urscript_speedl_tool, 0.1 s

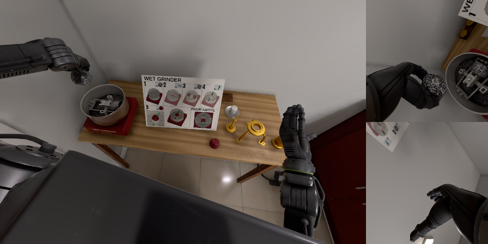R 343 361 216, 72 -6 69, -65 -40 65, 81, tips 13 -10 103, 18 89 104, 3 90 105, -11 90 102, -24 88 86. L -412 417 469, -49 87 4, -10 -1 -99, 50, tips 13 -9 105, 20 -72 105, 5 -70 105, -9 -36 47, -18 -35 43. Base. Head 19 59. Camera 780, 0 86 52, 100 -1 0

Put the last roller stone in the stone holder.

speedl(in_tool([-0.002, -0.004, 0.000, 0.00, 0.00, 0.00]), a=5) # right
rq_move(0) # right
set_thumb([0.000, 0.000, 0.000]) # right
set_index([0.000, 0.000, 0.000]) # right
set_middle([0.000, 0.000, 0.000]) # right
set_ring([0.000, 0.000, 0.000]) # right
set_little([0.000, 0.000, 0.000]) # right
speedl(in_tool([0.001, 0.003, -0.004, 0.00, 0.00, 0.00]), a=5) # left
rq_move(144) # left
set_thumb([0.000, 0.000, 0.000]) # left
set_index([0.000, 0.000, 0.000]) # left
set_middle([0.000, 0.000, 0.000]) # left
set_ring([0.000, 0.000, 0.000]) # left
set_little([0.000, 0.000, 0.000]) # left
set_base([-0.050, 0.055, 0.11])
set_head([0.00, 0.00])
